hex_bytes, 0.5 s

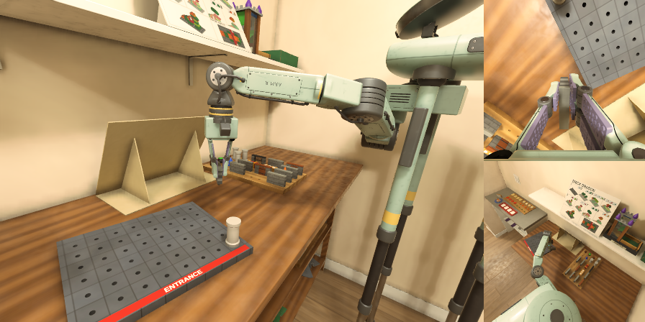R -51 208 603, 0 100 0, -97 0 -23, 14. Base. Camera 355, 2 28 96, 100 -6 0

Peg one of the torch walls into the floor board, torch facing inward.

A3895E8347FD807378FFF800800800
